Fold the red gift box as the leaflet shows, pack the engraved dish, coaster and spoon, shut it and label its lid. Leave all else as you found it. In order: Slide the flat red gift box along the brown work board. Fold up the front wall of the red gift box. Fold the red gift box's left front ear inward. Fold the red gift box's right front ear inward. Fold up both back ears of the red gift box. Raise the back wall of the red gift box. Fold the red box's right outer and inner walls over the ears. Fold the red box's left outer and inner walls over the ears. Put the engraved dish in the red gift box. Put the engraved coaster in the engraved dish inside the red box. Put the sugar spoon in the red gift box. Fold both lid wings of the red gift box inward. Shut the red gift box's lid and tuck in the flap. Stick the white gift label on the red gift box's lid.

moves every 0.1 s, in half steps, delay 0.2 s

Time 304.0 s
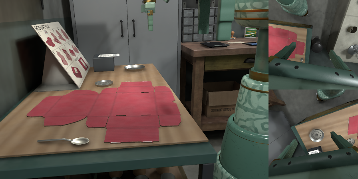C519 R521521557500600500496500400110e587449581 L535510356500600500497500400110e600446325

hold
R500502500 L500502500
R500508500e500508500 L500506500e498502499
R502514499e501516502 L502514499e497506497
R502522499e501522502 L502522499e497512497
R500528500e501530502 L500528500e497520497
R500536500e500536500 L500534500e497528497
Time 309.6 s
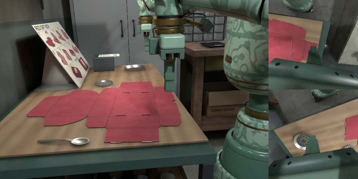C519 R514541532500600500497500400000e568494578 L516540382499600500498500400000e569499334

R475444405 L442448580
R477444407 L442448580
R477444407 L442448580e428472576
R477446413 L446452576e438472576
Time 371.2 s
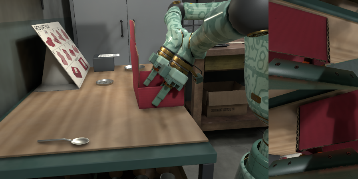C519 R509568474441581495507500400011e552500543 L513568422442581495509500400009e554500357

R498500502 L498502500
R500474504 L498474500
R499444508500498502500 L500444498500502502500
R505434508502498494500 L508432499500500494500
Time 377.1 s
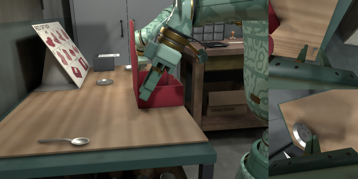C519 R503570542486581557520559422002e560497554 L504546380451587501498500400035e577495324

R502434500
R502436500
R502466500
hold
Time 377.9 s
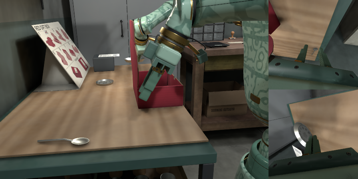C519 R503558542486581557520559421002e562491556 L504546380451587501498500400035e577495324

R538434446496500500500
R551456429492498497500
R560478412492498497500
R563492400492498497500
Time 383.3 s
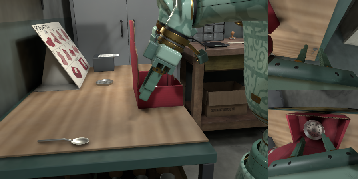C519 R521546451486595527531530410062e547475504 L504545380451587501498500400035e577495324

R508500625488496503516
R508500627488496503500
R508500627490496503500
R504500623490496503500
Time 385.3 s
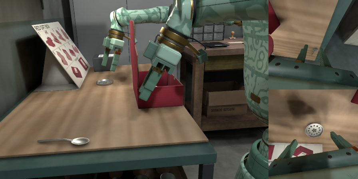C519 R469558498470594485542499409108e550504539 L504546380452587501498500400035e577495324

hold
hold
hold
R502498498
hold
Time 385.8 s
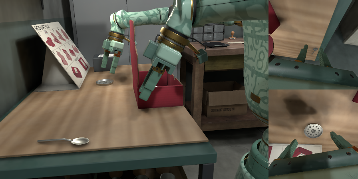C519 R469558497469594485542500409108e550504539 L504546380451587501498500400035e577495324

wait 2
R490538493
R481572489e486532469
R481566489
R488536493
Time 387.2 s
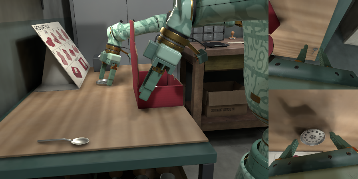C519 R466571495469594485542500409078e547510533 L504546380451587501498500400035e577495324

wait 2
R500492500
R500478500
R502456500
R502434500
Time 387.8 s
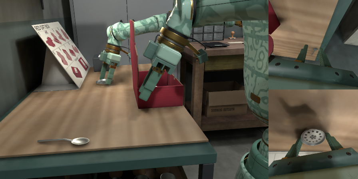C519 R465569495469594485542499409078e547509533 L504546380451587501498500400035e577495324

R502438500
R502468500
hold
hold
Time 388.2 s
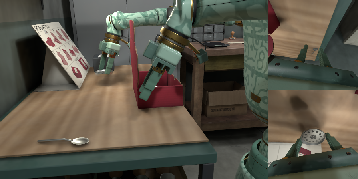C519 R466558495469594485542500409078e547504534 L504545380451587501498500400035e577495324

hold
R511462513
R524430528500502500500
R546430539500510500500
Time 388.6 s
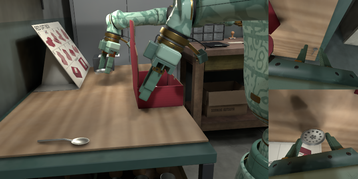C519 R466556496469594485542500409078e548503535 L504546380452587501498500400035e577495324

R565454542500518500500e543464571
R588478540500520500500e557472582
R608494535500520498500e565480582
R621500526500520498500
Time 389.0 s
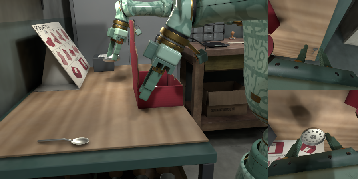C519 R479545504467594489532500405078e557495550 L504546380451587501498500400035e577495324

R627500516498520498500
R626500508498522498500
R618500500500522498500
R598500478500520498500
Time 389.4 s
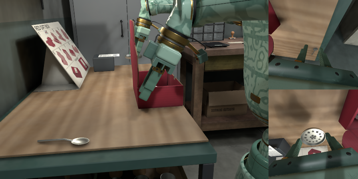C519 R505545508465594494517500401078e572494565 L504545380451587501498500400035e577495324

R571500457500520498500
R539500428500520498500
R514500405500520498500
R495500387500520500500
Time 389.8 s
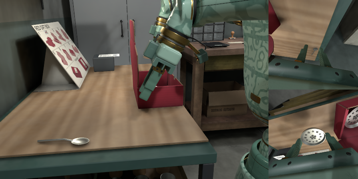C519 R520545500465594500502500400078e571490564 L504545380451587501498500400035e577495324

R486500379498520500500
R482498377498520502500
R480498374498520502500
R480498374498520502500
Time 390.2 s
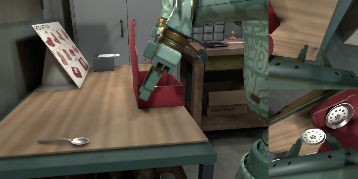C519 R518545474466594505486501401078e554482540 L504546380451587501498500400035e577495324

R482504383498518502500
R489538427500510502500
R498574476
R500584500
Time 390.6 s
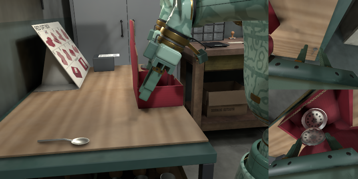C519 R515549451467594510474501403078e546481515 L504546380451587501498500400035e577495324

R500576502498500500500
R502560500498500500500
R502546500
R502526502
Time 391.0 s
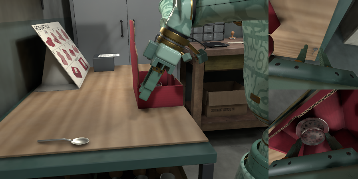C519 R514565451467594509473500404078e543491513 L504546380451587501498500400035e577495324

hold
hold
hold
R500500500500500500510
R500500500500500500508
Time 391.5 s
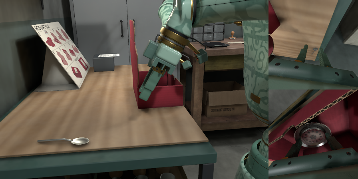C519 R515569451467594509474500404078e543493513 L504546380451587501498500400035e577495324

hold
hold
hold
hold
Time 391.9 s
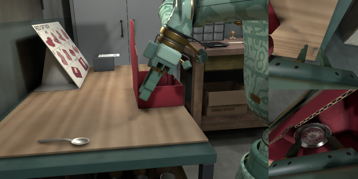C519 R514569451467594509474500404082e543493513 L504546380451587501498500400035e577495324

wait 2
R504492500
R510456499
R518416495
R520396495
R518400497
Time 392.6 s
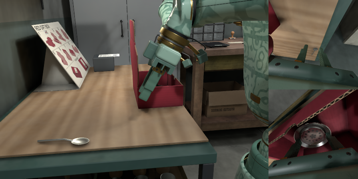C519 R516563451467594509474500403082e544487514 L504546380452587501498500400035e577495324

R510436499
hold
R500496498
hold
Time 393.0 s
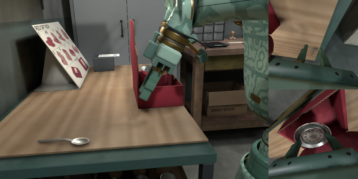C519 R519546450467594509474500403082e547478515 L504545380451587501498500400035e577495324

hold
hold
R502498502
hold
hold
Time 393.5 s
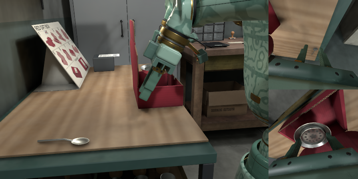C519 R519546450467594509474500403082e547478514 L504546380451587501498500400035e577495324

hold
R490524501
R482548503
R484562503
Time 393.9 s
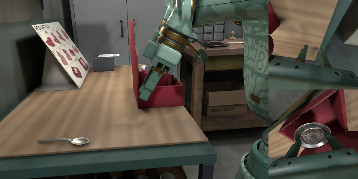C519 R518548450467594509474500403082e546479514 L504545380451587501498500400035e577495324

R492562501
R498558500
R502552500
R502542500
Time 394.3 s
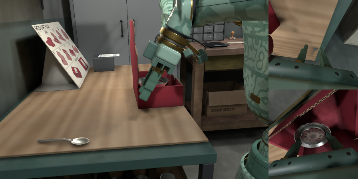C519 R515562451467594509474500404082e544488513 L504546380451587501498500400035e577495324

R502528500
R502514500
hold
hold
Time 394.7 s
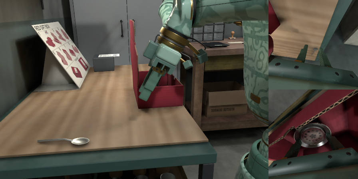C519 R515569451467594509474500404082e543492513 L504546380451587501498500400035e577495324

hold
hold
R502500500500500500496
hold
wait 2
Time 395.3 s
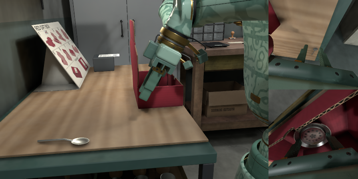C519 R515569450467594509474499404078e543492513 L504546380451587501498500400035e577495324

hold
R500494502
R500488502
R500488500
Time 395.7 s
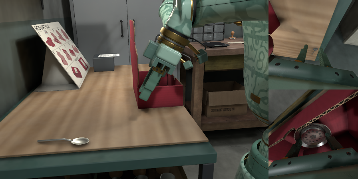C519 R515569451467594509474500404077e543492513 L504546380451587501498500400035e577495324

hold
hold
hold
R512454505 L462512493500502504500
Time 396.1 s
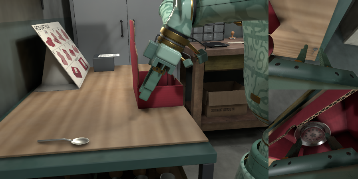C519 R515567451467594509474500404078e543491513 L504546380451587501498500400035e577495324

R523410514 L425526485500504506500
R522404532502496498500 L409532482502504506500
R515422551502488496500 L409530482501504508500
R507440573502476494500 L409530482499504508500
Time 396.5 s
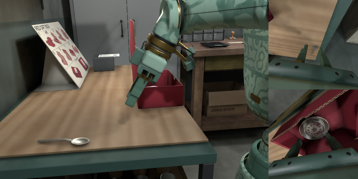C519 R519553454467594509475500403078e546481518 L491550377449586503496500400035e573499328

R504454590503466490500e535506609 L409530484499504508500
R499466604505462490500e542522617 L407528484499504510500
R497476612505460490500 L415526482499504510500
R496478616505460490500 L447516488
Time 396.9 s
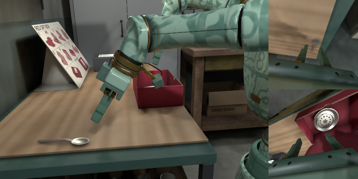C519 R519542472470595503497502400078e554481539 L471557374445584504493500400035e565506337

R499480610505462490500
R501486570504476494500
L502498498
hold
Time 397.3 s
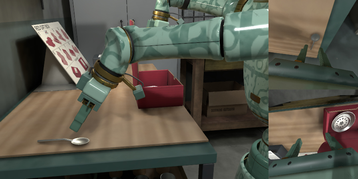C519 R519539493475597498523504403078e565486557 L464559372443582505492500400035e562508341

R500500500
R502500502500500500500 L496504502
L476530502500502500500
L456558503
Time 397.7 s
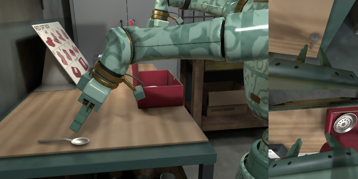C519 R518539493476597498523504403078e565486557 L464560372443582505492500400035e562508341

L460556501500502500500
L476532500
L492510499
hold
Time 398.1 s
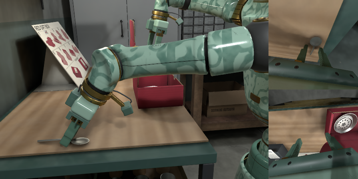C519 R518539493476597498523504403078e565487557 L456570372444582506490500401035e557515352

hold
L500502500500500500465
R500498500
hold
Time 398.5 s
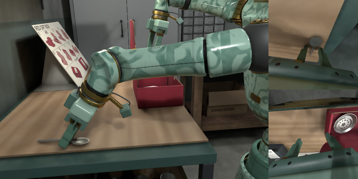C519 R518539493476597498523504403078e565486557 L456570372443582506490500401024e557515352

hold
L500500498
L500490498
L500472498
L500444500
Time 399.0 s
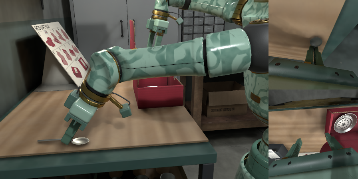C519 R518539493476597498523504403078e565486557 L456570372443582506490500400004e557515352

L502428500e501460490
L502450500
L500482500
hold
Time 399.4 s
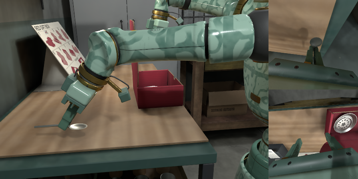C519 R518538493476597498523504403078e565486557 L456558372443582506490500400004e557509350

hold
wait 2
L502498500
hold
L502496498
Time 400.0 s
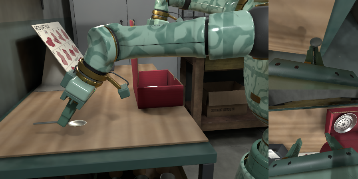C519 R518539493476597498523504403078e565486557 L456558372443582506490500401004e557509350

hold
L502498500
hold
L510482501
L526448504
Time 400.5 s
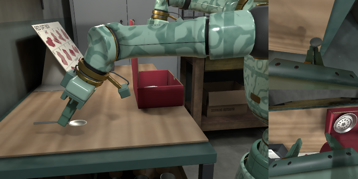C519 R518539493476597498523504403078e565486557 L456558372443582506490500400004e557508350

L548434507500504500500
L571446513500512500500
L591468516502516500500
L609486517502518498500e559484424
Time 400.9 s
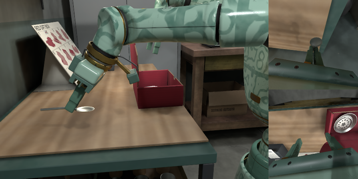C519 R518539493476597498523504403078e565486557 L465547374443582507486499401004e563503340

L619496520500518498500e565486428
L623500522500518498500
L623500522500518496500
L625500520502520496500
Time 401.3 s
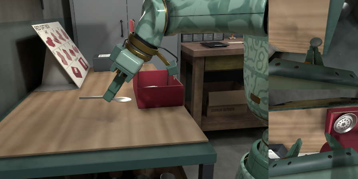C519 R518539493476597498523504403078e565487558 L489545378444581514474499403004e576501324

L623500522502520498500
L621500522500518498500
L610500529500518498500
L591500542500518498500
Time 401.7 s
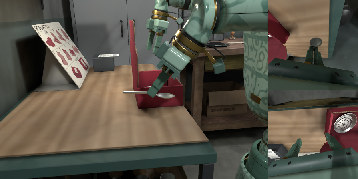C519 R518539493476597498523504403078e565487558 L515545382447582522461500408004e591501314

L564500560500518498500e494490504
L537500577500518498500
L510500593500520498500
L485500607500518500500
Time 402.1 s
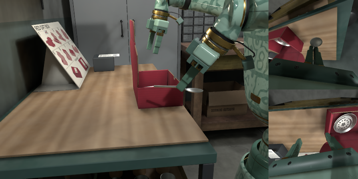C519 R518538493476597498523504403078e565486557 L530545394450582528450500414004e590500315

L472500614502518500500
L468498618502518500500
L468498618502518500500
L468498618500518502500
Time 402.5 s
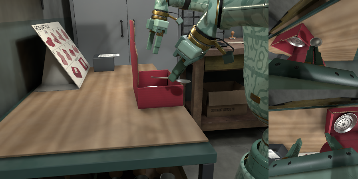C519 R518539493476597499523504403078e565486557 L525545418456582535438500421004e571499330

L468498616500518502500
L468498618502518502500e447498599
L476518593502514500500e463512578
L487552543
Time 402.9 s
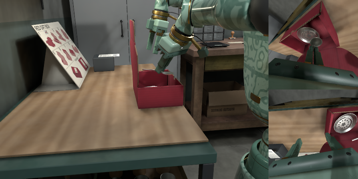C519 R518539493476597499523504403078e565486557 L518546444461583540428500430004e556499351

L497572508
L500572496502500502500
L502560498
L502548500
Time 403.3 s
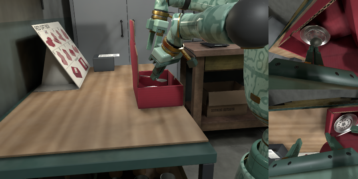C519 R518539493476597499523504403078e565487557 L516559449462582542426500432004e554508356

L502532500
L502514498
hold
hold
